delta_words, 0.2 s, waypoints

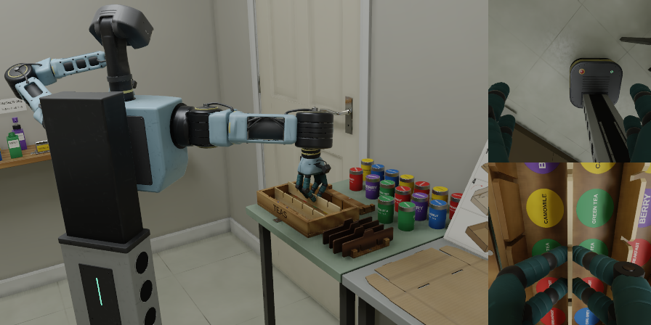R 179 597 1426, 0 100 -1, -88 0 -47, 0, tips 19 -6 130, 19 7 131, -19 7 130, -19 -7 130. L -439 356 1630, 0 100 0, 93 0 -37, 112, tips 19 66 131, 19 -66 131, -19 -66 131, -19 66 131. Base. Camera 649, -2 31 95, 100 7 0

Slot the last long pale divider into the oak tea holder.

R down 10t500519489i500470479m500472481r500528481 L right 0 B500500500
